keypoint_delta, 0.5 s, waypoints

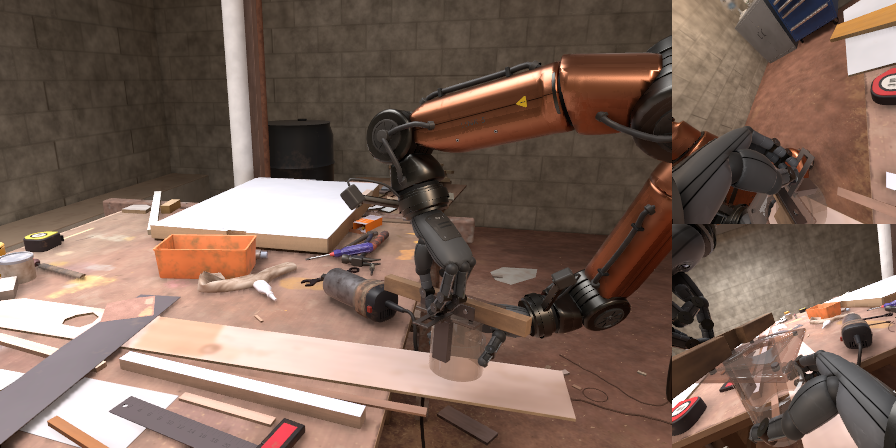R 168 362 606, -71 34 -62, -66 -1 75, 71, tips 11 -2 104, 16 81 105, 2 81 105, -11 80 102. L 119 272 556, -10 99 11, -60 -15 79, 0, tips 12 -36 103, 19 -45 105, 5 -44 103, -9 -36 47. Camera 1175, 0 28 96, 100 1 0

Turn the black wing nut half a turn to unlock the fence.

R499497498489500510509499488t505538496i501476500m501488500r501494500 L503503505493500498503502495t501504502i501498501m501495504r500502508
